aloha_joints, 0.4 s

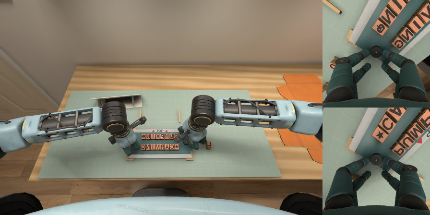R joints 64 44 -96 119 61 -79 43, 348 -118 844, 0 0 -100, 81 59 0, 24, tips 18 -20 131, 19 20 131, -19 20 131, -19 -20 131. L joints 50 47 -84 124 55 -86 113, 324 128 844, 0 0 -100, -81 -59 0, 24, tips 19 20 131, 19 -20 131, -19 -20 131, -19 20 131. Torso joints 745. Base. Head 0 57. Camera 123 0 1431, 54 0 -84, 0 -100 0
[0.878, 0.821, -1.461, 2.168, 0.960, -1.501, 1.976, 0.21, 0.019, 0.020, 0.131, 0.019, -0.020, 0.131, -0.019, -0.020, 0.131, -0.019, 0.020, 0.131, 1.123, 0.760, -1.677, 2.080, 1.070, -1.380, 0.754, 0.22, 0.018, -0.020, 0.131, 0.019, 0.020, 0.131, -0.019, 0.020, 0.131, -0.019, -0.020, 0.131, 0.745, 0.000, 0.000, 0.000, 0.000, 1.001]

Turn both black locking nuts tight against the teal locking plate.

[0.905, 0.826, -1.485, 2.162, 0.967, -1.484, 1.777, 0.05, 0.019, 0.011, 0.129, 0.019, -0.009, 0.128, -0.019, -0.008, 0.128, -0.019, 0.009, 0.128, 1.092, 0.770, -1.650, 2.092, 1.056, -1.396, 0.949, 0.05, 0.018, -0.014, 0.129, 0.019, 0.010, 0.128, -0.019, 0.009, 0.128, -0.019, -0.010, 0.128, 0.744, 0.000, 0.000, 0.000, 0.000, 1.001]
